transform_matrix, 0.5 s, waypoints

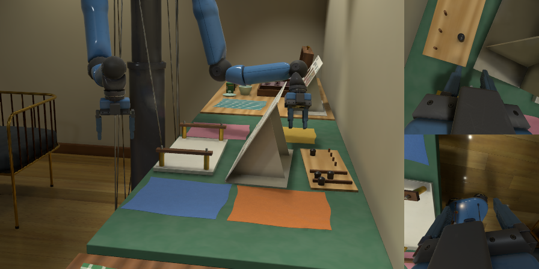R 527 -142 915, 0 0 -100, 0 -100 0, 94. L 387 542 897, 43 -10 -90, -16 -99 3, 44. Base. Camera 2116 -130 1338, -95 17 -26, 17 99 2
right matrix: 1.000 0.000 0.000 0.527 0.000 -1.000 0.000 -0.142 0.000 0.000 -1.000 0.915; gripper: 0.094
left matrix: 0.888 -0.159 0.432 0.387 -0.129 -0.987 -0.099 0.542 0.442 0.032 -0.897 0.897; gripper: 0.044
base: 0.000 0.000 0.000

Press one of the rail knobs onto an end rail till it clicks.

right matrix: 1.000 0.000 0.000 0.527 0.000 -1.000 0.000 -0.142 0.000 0.000 -1.000 0.914
left matrix: 0.806 -0.284 0.519 0.480 -0.237 -0.959 -0.155 0.570 0.542 0.002 -0.840 0.870
